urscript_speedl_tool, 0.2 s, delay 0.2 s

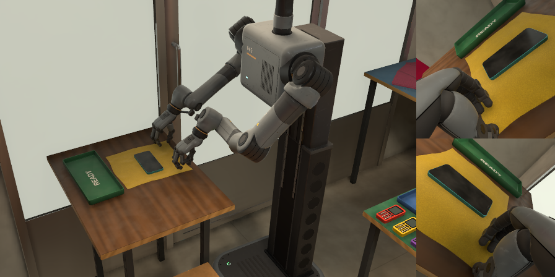R -182 1168 1826, -1 100 0, -87 -1 -48, 27, tips 17 25 123, 25 68 125, 6 68 125, -13 40 66. L -85 1161 1651, -2 100 0, 87 2 50, 27, tips 17 -25 123, 25 -69 124, 6 -68 125, -13 -40 66. Base. Camera 1187, 1 53 85, 100 -1 0

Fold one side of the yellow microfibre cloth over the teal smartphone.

speedl(in_tool([-0.002, -0.002, 0.002, 0.00, 0.00, 0.00]), a=5) # right
rq_move(183) # right
set_thumb([0.000, 0.000, 0.000]) # right
set_index([0.000, 0.000, 0.000]) # right
set_middle([0.000, 0.000, 0.000]) # right
set_ring([0.000, 0.000, 0.000]) # right
speedl(in_tool([0.000, 0.000, 0.000, 0.00, 0.00, 0.00]), a=5) # left
rq_move(184) # left
set_thumb([0.000, 0.000, 0.000]) # left
set_index([0.000, 0.000, 0.000]) # left
set_middle([0.000, 0.000, 0.000]) # left
set_ring([0.000, 0.000, 0.000]) # left
set_base([0.000, 0.000, 0.00])
